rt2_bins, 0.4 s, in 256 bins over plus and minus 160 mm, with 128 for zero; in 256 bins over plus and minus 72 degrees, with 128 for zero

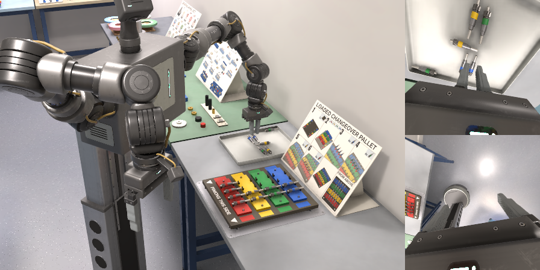R 451 -447 462, 0 0 -100, 0 -100 0, 110. L 190 641 64, 0 0 -100, -56 -83 0, 17. Base. Camera 977 -1086 1107, -46 74 -49, 85 52 -1

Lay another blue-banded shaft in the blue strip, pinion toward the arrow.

0 128 128 128 128 128 128 0 125 142 113 128 128 122 216 128 128 128
